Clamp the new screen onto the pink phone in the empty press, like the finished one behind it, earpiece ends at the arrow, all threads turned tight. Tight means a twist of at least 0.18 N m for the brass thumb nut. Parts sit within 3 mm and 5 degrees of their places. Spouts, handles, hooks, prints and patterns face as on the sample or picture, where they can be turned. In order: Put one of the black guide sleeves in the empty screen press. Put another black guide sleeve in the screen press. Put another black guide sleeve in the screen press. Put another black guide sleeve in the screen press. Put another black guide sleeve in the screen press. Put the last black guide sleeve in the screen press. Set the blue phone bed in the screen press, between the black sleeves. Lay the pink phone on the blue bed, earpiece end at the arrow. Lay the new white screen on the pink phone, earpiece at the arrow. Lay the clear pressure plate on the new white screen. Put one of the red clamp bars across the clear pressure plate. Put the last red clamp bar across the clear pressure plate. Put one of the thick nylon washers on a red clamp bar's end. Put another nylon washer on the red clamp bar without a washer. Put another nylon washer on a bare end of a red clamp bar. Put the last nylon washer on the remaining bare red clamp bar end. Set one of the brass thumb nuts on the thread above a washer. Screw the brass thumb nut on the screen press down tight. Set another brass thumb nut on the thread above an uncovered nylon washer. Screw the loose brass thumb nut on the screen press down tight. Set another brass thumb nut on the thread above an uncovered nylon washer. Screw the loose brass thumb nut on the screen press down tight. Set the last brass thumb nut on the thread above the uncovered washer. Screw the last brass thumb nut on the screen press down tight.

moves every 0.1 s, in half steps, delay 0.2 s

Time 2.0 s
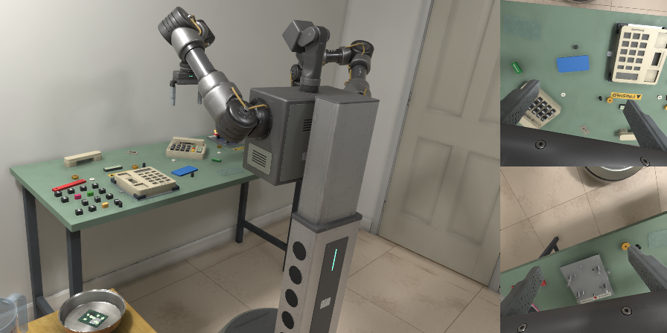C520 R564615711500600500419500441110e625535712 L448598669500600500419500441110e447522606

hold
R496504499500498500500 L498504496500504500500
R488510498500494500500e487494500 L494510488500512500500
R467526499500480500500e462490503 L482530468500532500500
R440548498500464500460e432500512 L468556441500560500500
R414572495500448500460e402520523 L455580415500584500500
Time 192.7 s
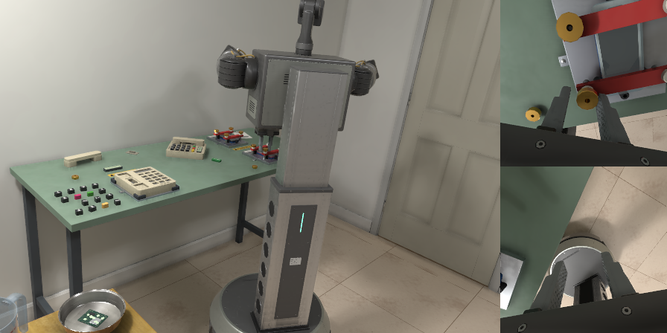C520 R600655752500600500600500490046e651557767 L538661737501600500595499532035e487557741

L469500475
L462500487
L464500503
L468500514
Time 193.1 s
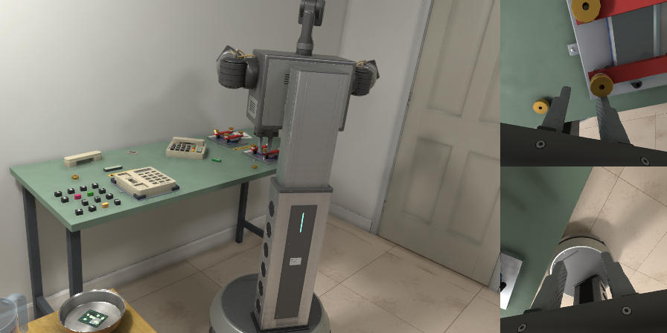C520 R600654752500600500600500490046e651557767 L534661732501600500595500531034e484557741

L475500525
L483500533
L492500535
L496500534
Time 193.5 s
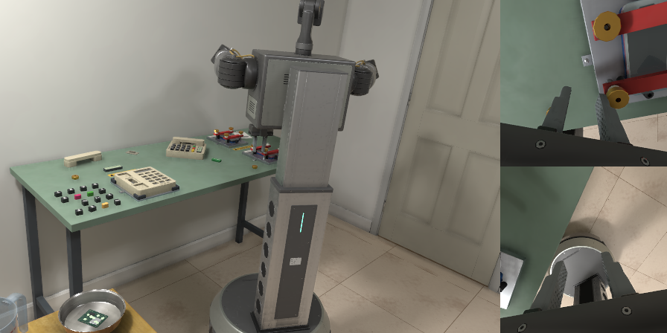C520 R600654752500600500600500490046e651557767 L529661735500600499595500532034e480557740

L506500532
L517500529e517492502
L530500519e523498502
L535500510e530500503
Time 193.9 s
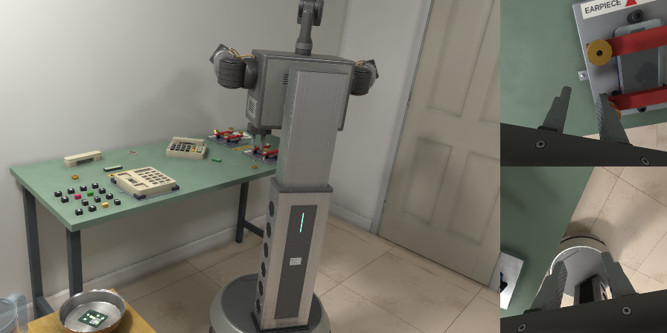C520 R599654752500600500600500490046e651558767 L529661741499600500595501532033e480556740

L534500496
L531500484
L525502469
L517500459
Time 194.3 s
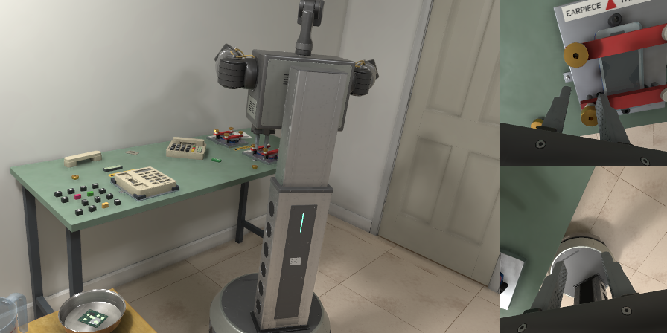C520 R600655752500600500600500490046e651558767 L535661743500600501594500533034e485556741

L504500460
L500500465
L490502467
L479502472
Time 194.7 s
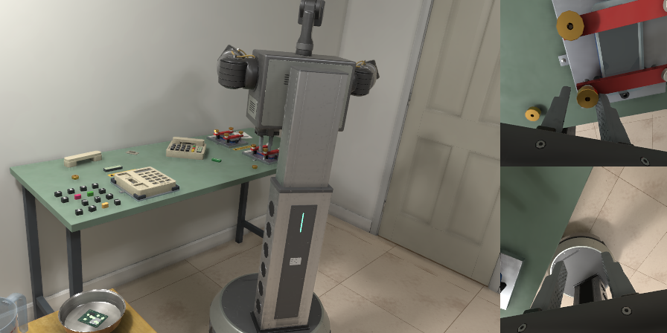C520 R600655752500600500600500490046e651558767 L538661737501600501595499532035e487557741

L466502480
L461502491
L465502507
L471502517
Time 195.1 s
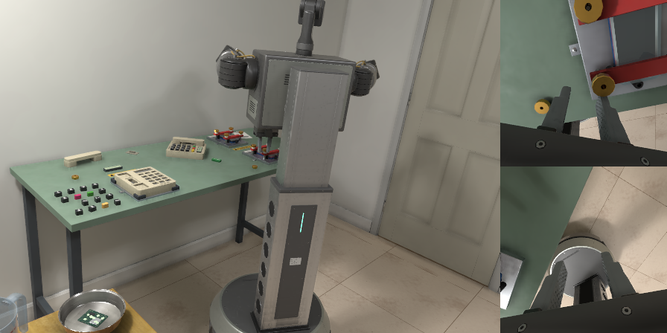C520 R600654751500600500600500490046e651558767 L534661732501600500595499532034e484557740

L478502528
L486502534
L494502534
L498502533
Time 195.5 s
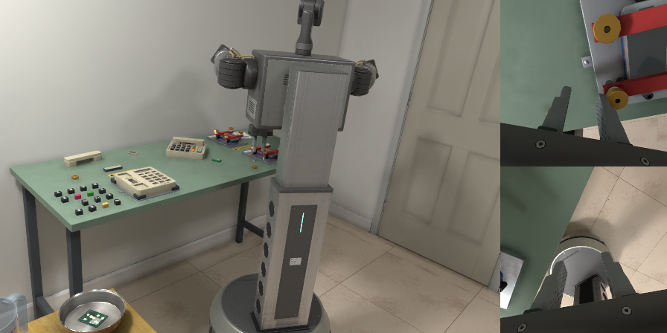C520 R599654752500600500600500490046e651558767 L529661735500600500595500532034e480556740

L510500531
L521500526
L533500517
L536500505
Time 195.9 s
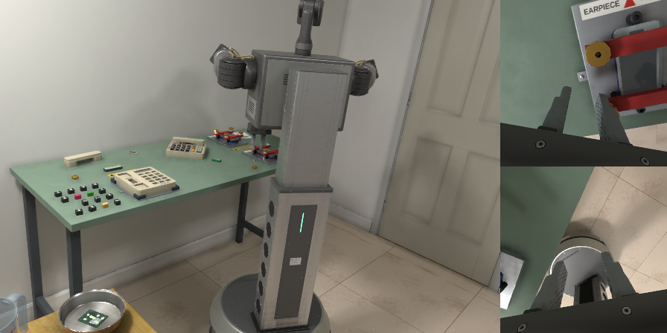C520 R599654752500600500600500490046e651558767 L529661741499600500595501532034e480556740

L533500492
L530500478
L522500466
L513500460e513500501
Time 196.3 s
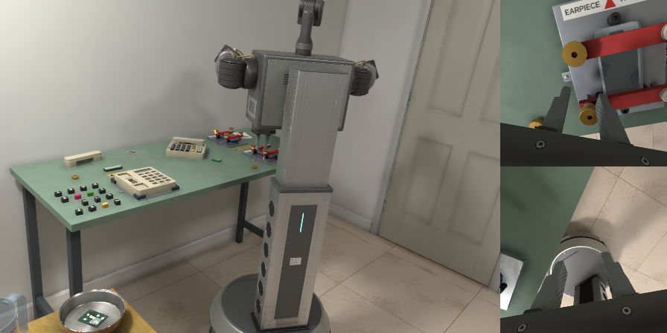C520 R600655752500600500600500490046e651558767 L535661743500600501594500533035e485557741

L503500462e508500500
L496500466e506496500
L486500468e492502500
L473500474e487498499
